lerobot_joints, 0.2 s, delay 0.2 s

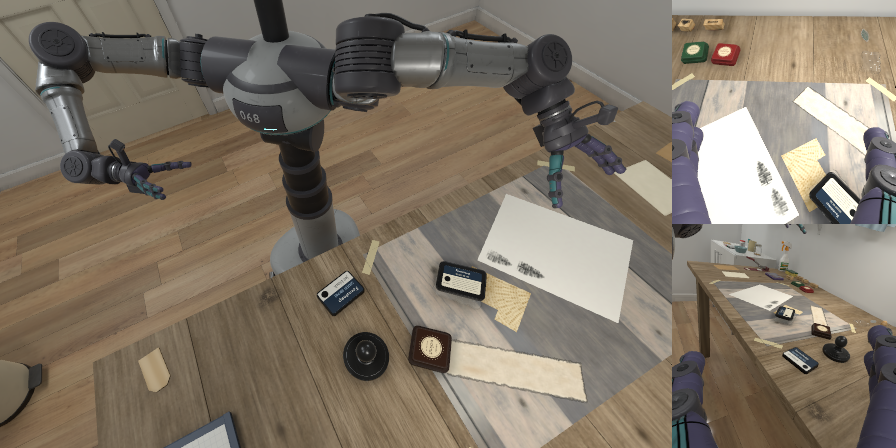R joints 127 50 28 106 31 -65 -54, 297 -96 244, -18 98 -7, 94 19 29, 83, tips 0 -50 96, 8 49 97, -8 49 97. L joints 131 10 -98 110 107 -64 -5, 198 560 315, 52 62 -59, 71 -69 -11, 83, tips 0 50 96, 8 -49 97, -8 -49 97. Torso joints 275. Camera 573 353 685, -50 -23 -84, -32 95 -7
{"right_j1.pos": 127.3, "right_j2.pos": 49.5, "right_j3.pos": 28.3, "right_j4.pos": 105.7, "right_j5.pos": 30.7, "right_j6.pos": -65.2, "right_j7.pos": -53.8, "right_grip.pos": 100, "right_thumb_x.pos": 0.0, "right_thumb_y.pos": -49.8, "right_thumb_z.pos": 96.1, "right_index_x.pos": 7.6, "right_index_y.pos": 49.0, "right_index_z.pos": 96.9, "right_middle_x.pos": -7.6, "right_middle_y.pos": 49.0, "right_middle_z.pos": 96.9, "left_j1.pos": 131.3, "left_j2.pos": 9.5, "left_j3.pos": -97.7, "left_j4.pos": 109.6, "left_j5.pos": 107.0, "left_j6.pos": -63.9, "left_j7.pos": -4.8, "left_grip.pos": 100, "left_thumb_x.pos": 0.0, "left_thumb_y.pos": 50.0, "left_thumb_z.pos": 96.0, "left_index_x.pos": 7.6, "left_index_y.pos": -49.3, "left_index_z.pos": 96.7, "left_middle_x.pos": -7.6, "left_middle_y.pos": -49.4, "left_middle_z.pos": 96.7, "t1.pos": 275.0}

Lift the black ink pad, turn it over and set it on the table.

{"right_j1.pos": 127.3, "right_j2.pos": 49.6, "right_j3.pos": 28.3, "right_j4.pos": 105.7, "right_j5.pos": 30.7, "right_j6.pos": -65.3, "right_j7.pos": -53.8, "right_grip.pos": 100, "right_thumb_x.pos": 0.0, "right_thumb_y.pos": -49.8, "right_thumb_z.pos": 96.1, "right_index_x.pos": 7.6, "right_index_y.pos": 49.0, "right_index_z.pos": 96.9, "right_middle_x.pos": -7.6, "right_middle_y.pos": 49.0, "right_middle_z.pos": 96.9, "left_j1.pos": 119.5, "left_j2.pos": 4.4, "left_j3.pos": -81.0, "left_j4.pos": 111.2, "left_j5.pos": 122.1, "left_j6.pos": -45.6, "left_j7.pos": 8.8, "left_grip.pos": 100, "left_thumb_x.pos": 0.0, "left_thumb_y.pos": 50.0, "left_thumb_z.pos": 96.0, "left_index_x.pos": 7.6, "left_index_y.pos": -49.4, "left_index_z.pos": 96.7, "left_middle_x.pos": -7.6, "left_middle_y.pos": -49.4, "left_middle_z.pos": 96.7, "t1.pos": 275.0}
